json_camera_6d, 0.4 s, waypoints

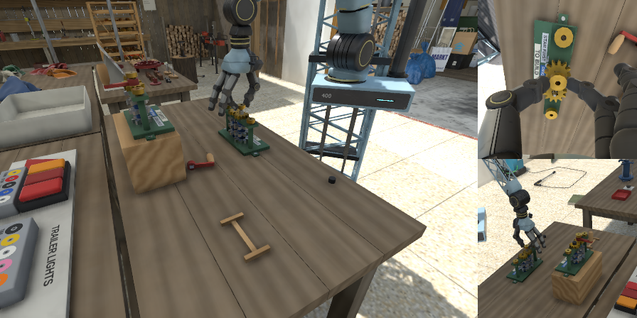R 7 -197 851, 2 85 52, -83 30 -46, 23, tips 0 -23 175, 30 95 176, 0 23 178, -30 100 174. Base. Camera 436, -2 -85 -52
{"arm": {"position": [0.007, -0.197, 0.851], "rotation": [0.553, 0.426, -0.716, -0.833, 0.301, -0.465], "gripper": 0.023, "thumb": [0.000, -0.023, 0.175], "index": [0.030, 0.095, 0.176], "middle": [0.000, 0.023, 0.178], "ring": [-0.030, 0.100, 0.174]}, "base": [0.000, 0.000, 0.000]}

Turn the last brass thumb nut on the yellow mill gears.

{"arm": {"position": [0.011, -0.197, 0.848], "rotation": [0.962, 0.126, -0.244, -0.274, 0.504, -0.819], "gripper": 0.007, "thumb": [0.000, -0.012, 0.171], "index": [0.030, 0.094, 0.176], "middle": [0.000, 0.002, 0.170], "ring": [-0.030, 0.095, 0.176]}, "base": [0.000, 0.000, 0.000]}
